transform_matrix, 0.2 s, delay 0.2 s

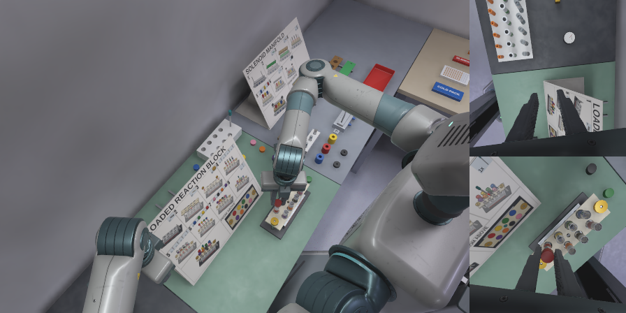R 353 15 148, 0 0 -100, -71 -71 0, 24. L 406 427 322, 0 -1 -100, 98 19 0, 36. Base. Camera 153 405 1095, 38 -37 -85, -71 -70 -1
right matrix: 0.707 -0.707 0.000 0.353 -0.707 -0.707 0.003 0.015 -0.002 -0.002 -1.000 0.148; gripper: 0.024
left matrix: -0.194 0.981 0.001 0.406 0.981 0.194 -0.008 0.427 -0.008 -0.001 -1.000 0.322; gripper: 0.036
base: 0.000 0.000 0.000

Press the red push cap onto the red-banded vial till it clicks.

right matrix: 0.707 -0.707 0.001 0.351 -0.707 -0.707 0.003 0.017 -0.001 -0.003 -1.000 0.123; gripper: 0.001
